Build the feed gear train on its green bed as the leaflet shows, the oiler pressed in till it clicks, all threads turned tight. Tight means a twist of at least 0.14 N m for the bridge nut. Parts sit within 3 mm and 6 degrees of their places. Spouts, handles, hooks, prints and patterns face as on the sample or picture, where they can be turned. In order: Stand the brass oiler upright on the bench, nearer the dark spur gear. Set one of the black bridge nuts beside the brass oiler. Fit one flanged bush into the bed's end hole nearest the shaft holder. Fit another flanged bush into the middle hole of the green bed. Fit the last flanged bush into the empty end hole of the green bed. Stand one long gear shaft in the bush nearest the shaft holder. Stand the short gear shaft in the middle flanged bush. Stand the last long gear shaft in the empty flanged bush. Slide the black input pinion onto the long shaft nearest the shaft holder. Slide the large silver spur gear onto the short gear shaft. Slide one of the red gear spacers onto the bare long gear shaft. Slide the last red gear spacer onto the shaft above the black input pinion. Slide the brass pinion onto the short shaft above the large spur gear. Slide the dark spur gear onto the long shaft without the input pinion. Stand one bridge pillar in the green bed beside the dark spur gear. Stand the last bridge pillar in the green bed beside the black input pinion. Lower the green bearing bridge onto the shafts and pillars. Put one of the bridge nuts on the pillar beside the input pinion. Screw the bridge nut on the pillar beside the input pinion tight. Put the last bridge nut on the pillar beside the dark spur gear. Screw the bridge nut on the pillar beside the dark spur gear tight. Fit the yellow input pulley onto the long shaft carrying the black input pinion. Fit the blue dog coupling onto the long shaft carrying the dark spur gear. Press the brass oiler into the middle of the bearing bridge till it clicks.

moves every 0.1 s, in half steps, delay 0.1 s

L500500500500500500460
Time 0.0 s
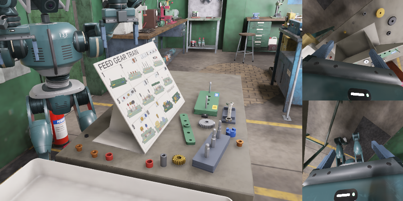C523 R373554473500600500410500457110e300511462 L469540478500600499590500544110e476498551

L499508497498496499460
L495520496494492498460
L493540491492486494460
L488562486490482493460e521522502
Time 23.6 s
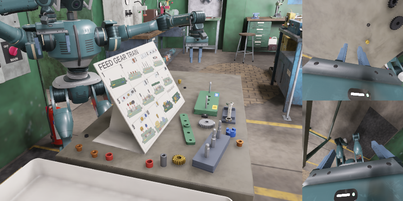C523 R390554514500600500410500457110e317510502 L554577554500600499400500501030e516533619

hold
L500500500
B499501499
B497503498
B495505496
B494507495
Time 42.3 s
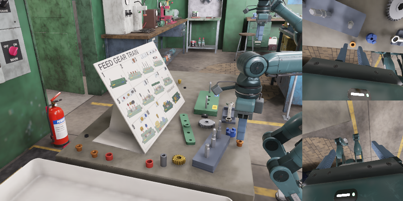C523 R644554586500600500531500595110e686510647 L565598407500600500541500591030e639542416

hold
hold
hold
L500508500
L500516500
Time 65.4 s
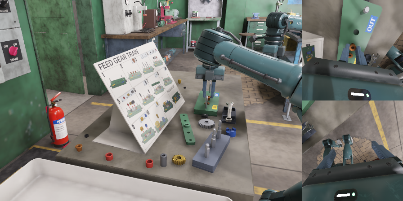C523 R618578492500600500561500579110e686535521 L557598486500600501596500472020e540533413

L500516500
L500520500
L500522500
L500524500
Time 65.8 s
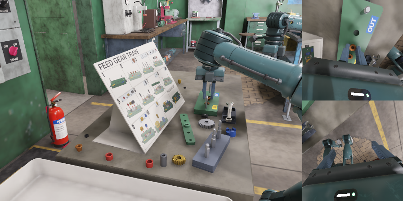C523 R618578492500600500561500579110e686535521 L557599486500600501596500472020e540533413

L500528500
L500528500
L501528498
L501528498
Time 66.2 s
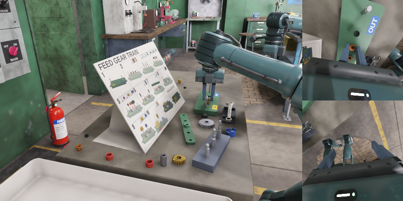C523 R618578492500600500561500579110e686535521 L557601486500600501596500472020e540534414

L499502502
L500502500
hold
hold
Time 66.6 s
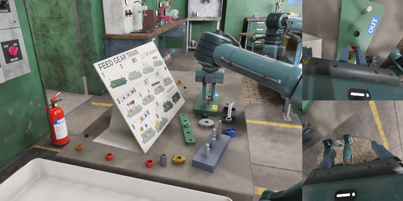C523 R618578492500600500561500579110e686535521 L557601486500600500596500472020e540534413

hold
hold
L500500500500500500510
L500498500500500500509
L500486500
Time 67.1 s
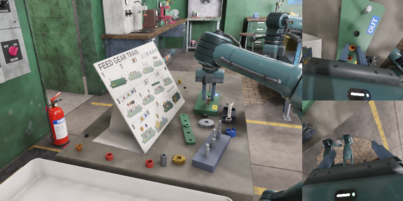C523 R618578492500600500561500579110e686535521 L557600486500600500596500472029e540534413

L499470497500498500500
L493448491503494499500
L486430477503492499500
L472430453503490499500
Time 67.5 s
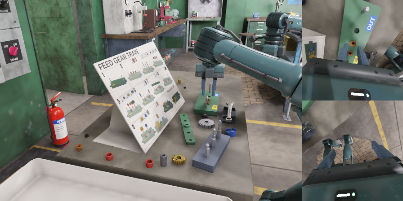C523 R618578492500600500561500579110e686535521 L555590483500600502597500475029e538529410

L461446433503488499500
L449470415504486500500
L446488407504486500500
L445500405504484500500
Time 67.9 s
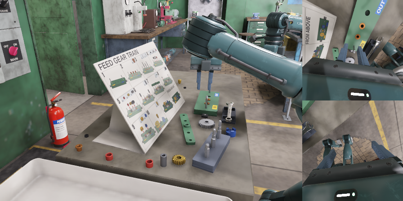C523 R618578492500600500561500579110e686535521 L546583467500600505599501484029e527523392

L444502407505484498500
L443502404505484498500e468496391
L443502404504482500500
L445502405504480500500
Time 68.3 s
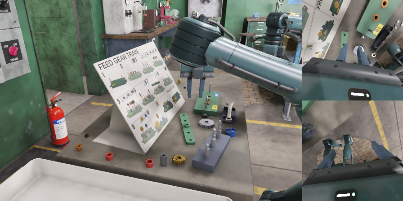C523 R618578492500600500561500579110e686535521 L535583449500600509600500495029e521522374

L444502407504480500500
L444500407504480500500
L445500405504480500500
L445502405506480501500
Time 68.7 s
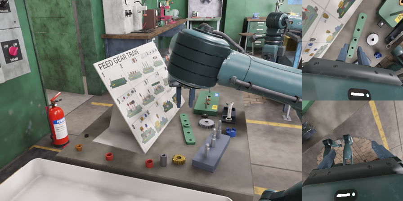C523 R618578492500600500561500579110e686535521 L522583427498599514599500511029e518527345

L445502405506480502500e523524395
L445502405506478502500e529528401
L443500404506478502500e534534404
L443502404506478502500e539534412
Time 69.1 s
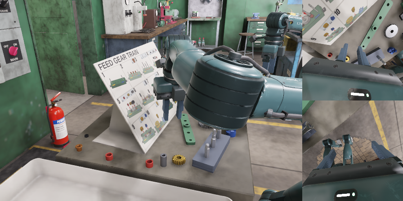C523 R618578492500600500561500579110e686535521 L510584407495598519596500527029e524533323

L442502406506478502500
L443502409506478502500
L438500411506478502500
L427502421506480502500
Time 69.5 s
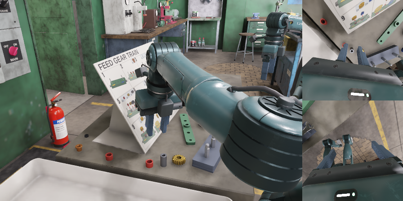C523 R618578492500600500561500579110e686535521 L497584387490597522591500542029e533541307

L414502442505480504500
L402502474505480504500
L394502503505480504500
L393502526505480504500
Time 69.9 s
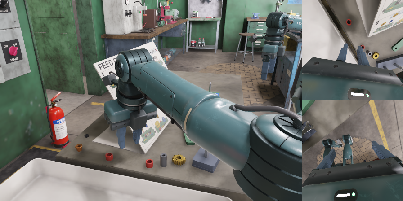C523 R618578492500600500561500579110e686535521 L478584380485596524584499555029e532542309

L398502541505480504500e456466568
L401502549505482504500
L400500555504482506500
L407502565504484506500
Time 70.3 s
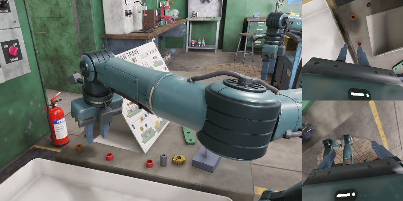C523 R618578492500600500561500579110e686535521 L456585389479595525576499565029e523536325

L419504574504484506500
L437516571502486505500
L456532564503486503500
L475546544503488503500
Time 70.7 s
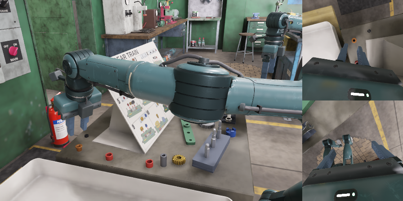C523 R618578492500600500561500579110e686535521 L443588402475594524568500573029e516537344

L487552525503490503500
L496542509503492503500
L499526506
L499512502501498503500
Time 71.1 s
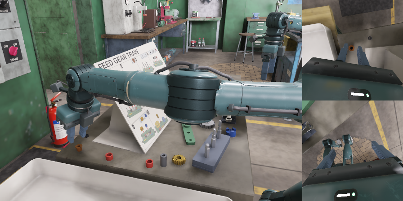C523 R618578492500600500561500579110e686535521 L441596406472593524564499577029e515540346

L500506500
L500504500
hold
hold
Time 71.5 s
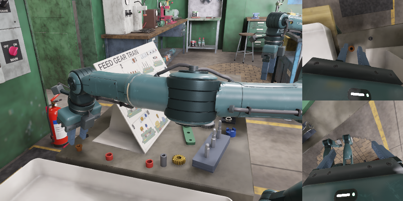C523 R618578492500600500561500579110e686535521 L441597406471592524564500577029e515540346

hold
L500508500
L500516500
L500518500
L500516500
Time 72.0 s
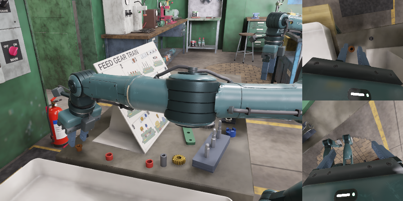C523 R618578492500600500561500579110e686535521 L441600406471592524564500577029e515542346

L500512500
hold
L500502500
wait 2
L500500500500500500471
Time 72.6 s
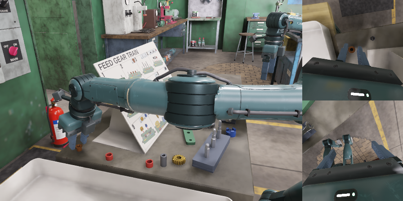C523 R618578492500600500561500579110e686535521 L441602406471592524564500577029e515542346

hold
hold
hold
L500492500
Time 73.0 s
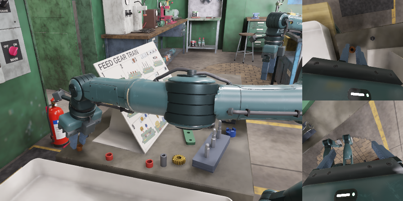C523 R618578492500600500561500579110e686535521 L441602406471592524564500577020e515542346

L500478500500504500500
L500454500500510500500
L499426497500514500500e501470503
L493410495500518500500e502464510
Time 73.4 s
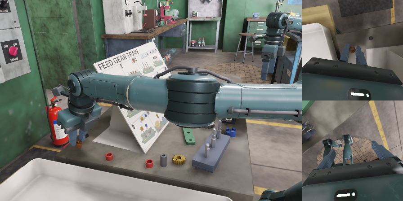C523 R618578492500600500561500579110e686535521 L441595406472592526567500574020e516539346

L485410489500522500500
L482430481500524500500
L480460470500526500500
L499484461500528500500
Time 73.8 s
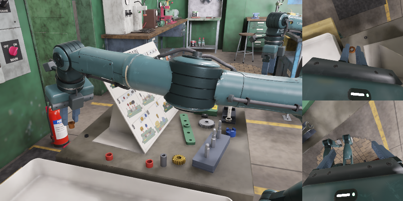C523 R618578492500600500561500579110e686535521 L438580403476592529577500564020e516535349

L532496455500530500500
L566496452500532500500
L590496451501534498500
L602496454501534498500
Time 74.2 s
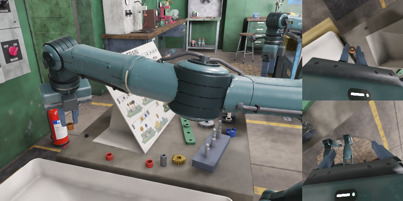C523 R618578492500600500561500579110e686535521 L446577393483592534590501543020e520536332

L606496456501534498500
L606496456499534497500
L606496456499534497500
L609496464498536499500
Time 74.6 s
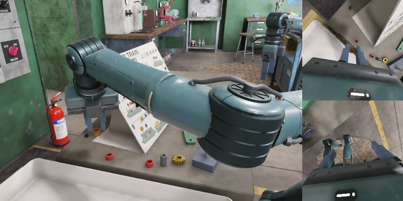C523 R618578492500600500561500579110e686535521 L468576384492592537598500520020e529540313

L612496478500534500500
L607496509501532498500
L598496541499532497500
L583496570499530497500e486486518
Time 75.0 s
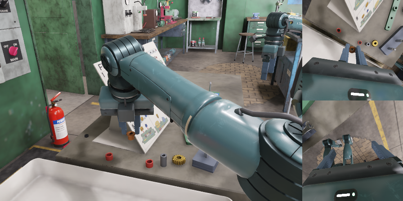C523 R618578492500600500561500579110e686535521 L490575382501592538600501496020e535544305

L568496590501528498500e472472536
L561496597501524498500e464466550
L557496600500522500500
L555496600500518500500
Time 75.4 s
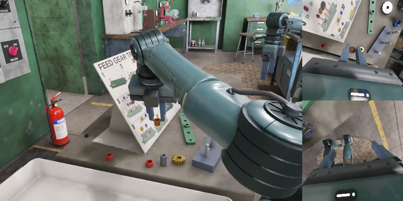C523 R618578492500600500561500579110e686535521 L505575400509593536597500477020e528538314

L557496600500516500500
L555496600503510499500e468468575
L555496600e473466578
L555496600502502501500e477466586
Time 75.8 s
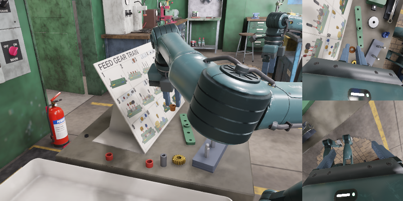C523 R618578492500600500561500579110e686535521 L517574421512593535594500467020e521531330

L555496600
L554496599500500500500
L554498597
L556496598
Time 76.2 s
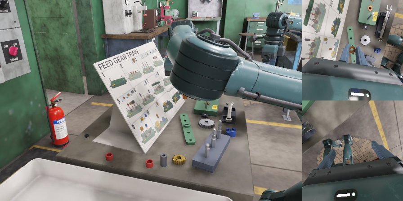C523 R618578492500600500561500579110e686535521 L527573440512593535594500467020e518526345

L555496600e507474601
L555496600
L555496600
L556496598
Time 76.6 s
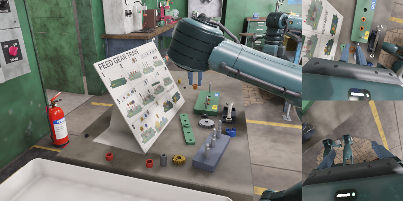C523 R618578492500600500561500579110e686535521 L541572463512593535594500467020e521521373

L556496598
L555500600
L554508597
L548530586e545512584
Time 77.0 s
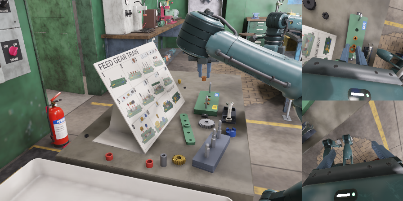C523 R618578492500600500561500579110e686535521 L553572484513593535594500467020e529521395

L538558570
L525578548
L511586524
L503572508
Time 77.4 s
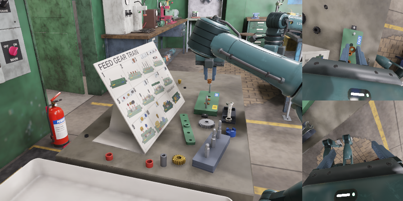C523 R618578492500600500561500579110e686535521 L560585497513593535594500467020e535528406

L500550500
L499528497
L499516497
L498506499
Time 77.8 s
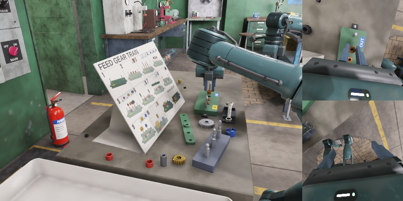C523 R618578492500600500561500579110e686535521 L560594497512593535594500467020e534532407

hold
hold
hold
L500502500
L500504500
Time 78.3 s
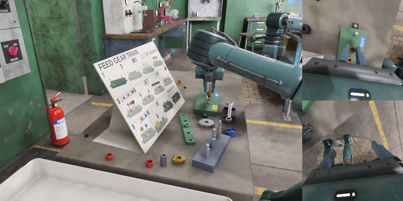C523 R618578492500600500561500579110e686535521 L560595497512593535594500467020e534532407

L500508500
L500510500
L500512500
L500512500
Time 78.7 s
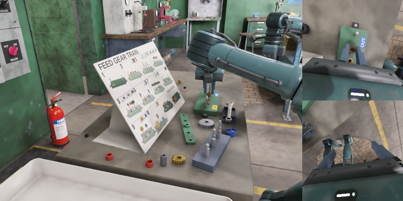C523 R618578492500600500561500579110e686535521 L560597498512593535594500467020e534533407

L500514500
L500518500
L500522500
L500522500
